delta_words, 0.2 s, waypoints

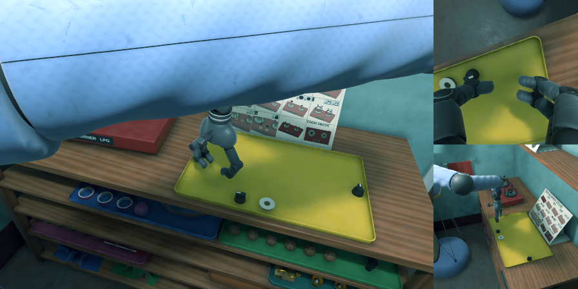R 24 598 649, -2 100 0, -78 -1 62, 42, tips 0 -33 158, 15 32 160, -15 31 160. Base. Camera 677, 3 61 79, 100 -5 0

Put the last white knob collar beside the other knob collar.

R right 58 down 11 near 27 cw 4 tipright 1 close 1t500500500i500500500m500499500 B500500500
